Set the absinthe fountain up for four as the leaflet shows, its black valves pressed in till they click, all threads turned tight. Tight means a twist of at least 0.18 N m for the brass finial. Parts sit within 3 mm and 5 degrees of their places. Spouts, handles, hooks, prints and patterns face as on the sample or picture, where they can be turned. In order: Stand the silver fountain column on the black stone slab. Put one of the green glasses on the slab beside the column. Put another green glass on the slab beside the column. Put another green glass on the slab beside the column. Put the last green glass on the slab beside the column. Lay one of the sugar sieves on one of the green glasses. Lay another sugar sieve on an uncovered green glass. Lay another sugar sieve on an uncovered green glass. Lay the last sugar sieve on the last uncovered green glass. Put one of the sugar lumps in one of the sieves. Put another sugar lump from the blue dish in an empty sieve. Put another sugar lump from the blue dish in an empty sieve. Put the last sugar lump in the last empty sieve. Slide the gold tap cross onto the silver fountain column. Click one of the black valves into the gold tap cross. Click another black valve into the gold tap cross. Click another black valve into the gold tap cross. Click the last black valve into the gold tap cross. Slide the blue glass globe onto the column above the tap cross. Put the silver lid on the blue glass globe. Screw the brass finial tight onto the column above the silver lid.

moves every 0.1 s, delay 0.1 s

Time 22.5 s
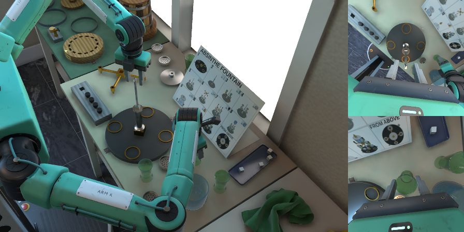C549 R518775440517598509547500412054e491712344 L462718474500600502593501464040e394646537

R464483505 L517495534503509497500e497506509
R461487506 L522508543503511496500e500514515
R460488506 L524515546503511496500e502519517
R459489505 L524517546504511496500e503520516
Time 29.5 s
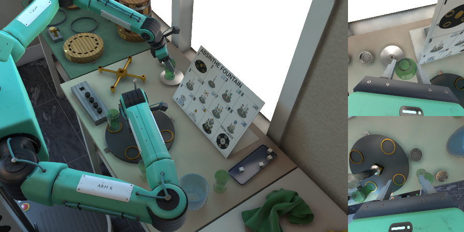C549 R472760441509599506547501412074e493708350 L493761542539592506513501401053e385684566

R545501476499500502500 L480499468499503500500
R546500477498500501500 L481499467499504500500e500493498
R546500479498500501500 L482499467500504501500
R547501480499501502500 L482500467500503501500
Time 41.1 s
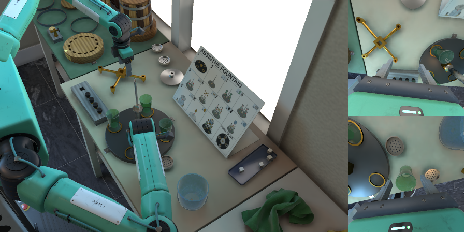C549 R471777423499600500547500412080e486715332 L445754530500600501545501411074e365673572

hold
hold
hold
R499499499500500500470
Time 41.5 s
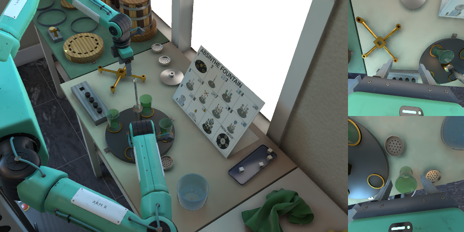C549 R471778423499600500547500412080e486716332 L445754530500600501545501411074e365673572

hold
hold
R499499500
R499494500
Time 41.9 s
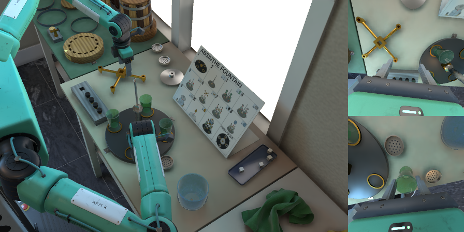C549 R471778423499600500547500412054e486715332 L445754530500600501545501411074e365673572

R499486500500498500500
R495480507500495500500
R488476519500493500500
R481478530500491500500e515490537
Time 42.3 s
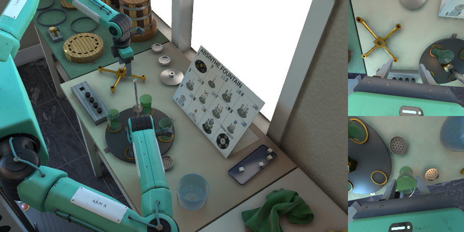C549 R470772425499600500552501414054e487714333 L445754530500600501545501411074e365673572

R478482537500489500500
R476487538500489500500
R476491537500490500500
R482498528501492500500 L499499499
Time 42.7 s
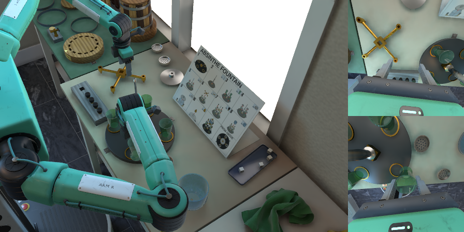C549 R462766439499600500563500422054e493710352 L445754530500600501545501411074e365674572

R490507515501495500500
R496510505
hold
R499500499
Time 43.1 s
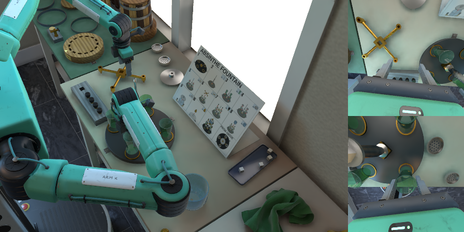C549 R456768448499600500569501428054e494712363 L445754530500600501545501411074e365674572

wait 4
R500499499
hold
hold
R499506499
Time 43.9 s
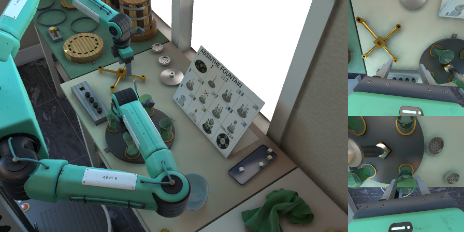C549 R456768447499600500569501428054e494712362 L445754530500600501545501411074e364674572

R498512499499500499500
R499513499
R499511499500500500500
R499506499
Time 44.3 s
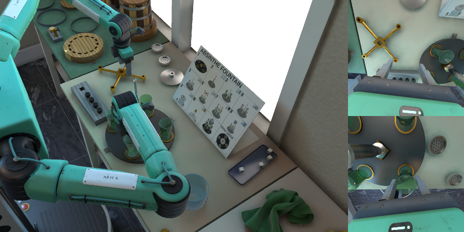C549 R456773447500600499569500428054e494714363 L445754530500600501545501411074e364674572

hold
hold
R499500499500500500520
hold
hold
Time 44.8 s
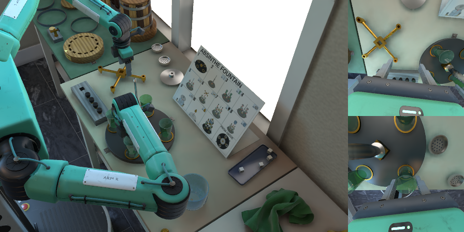C549 R456774447500600500569500428054e494715363 L445754530500600501545501411074e365674572

hold
R499498500
R499490500
R500481499
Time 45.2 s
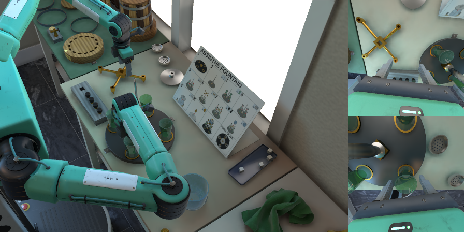C549 R456774447500600500569500428074e494716363 L445754530500600501545501411074e365674572

R500478499500503500500
R500479499500507500500e501487499
R506480497500512500500e500486496
R513484495500516500500
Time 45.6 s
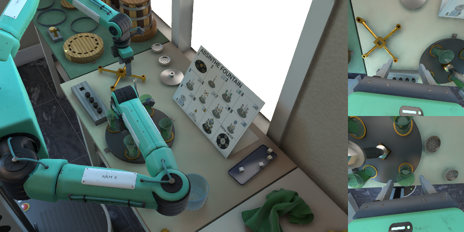C549 R457764447500600500564500423074e494711363 L445754530500600501545501411074e365673572

R520490493500518500500
R524496491500519500500
R524501491500519500500
R524504491500519500500
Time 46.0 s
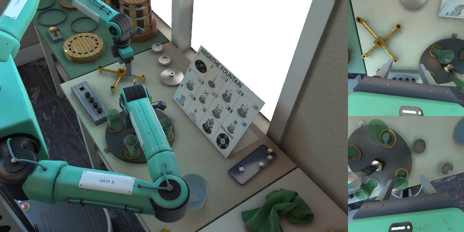C549 R466761444499600500540500408074e494708357 L445754530500600501545501411074e364674572

R524507492500519500500
R523510492500519500500
R522512492500519499500
R521513493500518499500
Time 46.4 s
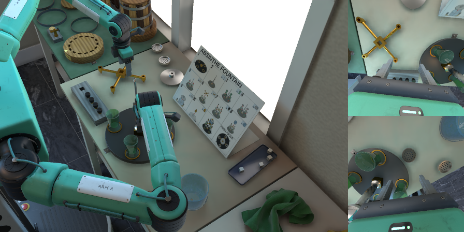C549 R477765441499600500511500401074e492710350 L445754530500600501545501411074e364674572

R520515494500518500500
R519517494501519500500
R517517494501518499500
R514517494500516499500
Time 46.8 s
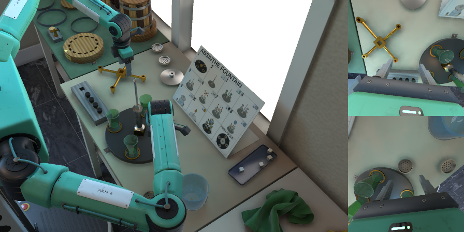C549 R486773439499600500483500401074e491713346 L445754530500600501545501411074e364674572

R510518496500511500500
R505517498500505500500
R501510499
hold
